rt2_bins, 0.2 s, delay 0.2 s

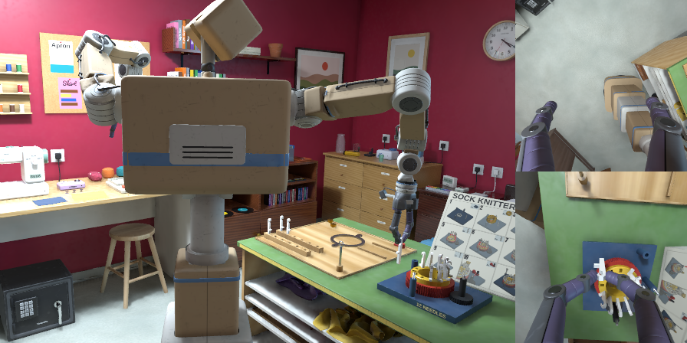R -16 -589 946, 1 1 -100, 52 -85 -1, 7, tips 0 -12 145, 0 12 146. L 453 279 1205, 0 0 -100, 0 -100 0, 126, tips 0 75 146, 0 -74 147. Base. Camera -1189 4 1380, 97 -12 -19, -12 -99 2

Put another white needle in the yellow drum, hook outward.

0 113 118 121 128 128 128 255 128 128 128 128 128 128 128 128 128 128 128 128 0 128 128 128 128 128 128 128 128 128
